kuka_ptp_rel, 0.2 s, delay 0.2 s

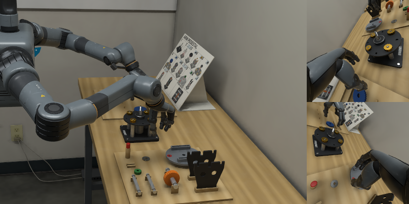R joints 30 74 -30 118 77 -58 4, 566 -235 994, 0 1 -100, 76 64 1, 40, tips 16 18 123, 26 75 125, 6 75 125, -13 40 67. L joints 45 63 -52 118 59 -56 23, 573 120 959, 1 1 -100, -76 65 0, 71, tips 17 -3 124, 28 -90 125, 6 -90 124, -13 -41 66. Torso joints 673. Base. Camera 171 -1664 1723, 23 89 -39, 97 -22 6

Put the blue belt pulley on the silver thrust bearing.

R: GRIP(40.1)
L: PTP_REL {A1 -0.01, A2 0.74, A3 1.23, A4 -4.81, A5 10.67, A6 -0.20, A7 -16.24}
L: GRIP(71.5)
